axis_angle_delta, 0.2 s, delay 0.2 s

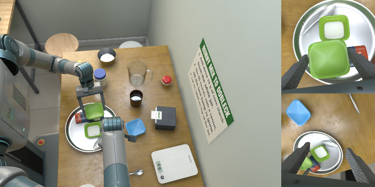R 455 -112 245, -6 18 -98, -62 -77 -11, 92. L 383 122 87, 4 -42 -91, -100 -9 0, 102. Base. Camera 470 -450 1237, 14 48 -87, 98 -19 6

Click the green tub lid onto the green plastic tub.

right position: 0.0 -0.1 0.0; rotation: 0.53 0.74 0.42 0.1
left position: 0.3 -13.1 1.3; rotation: -0.14 0.01 -0.99 3.0; gripper: 9.2
base: 0.0 0.0 0.0
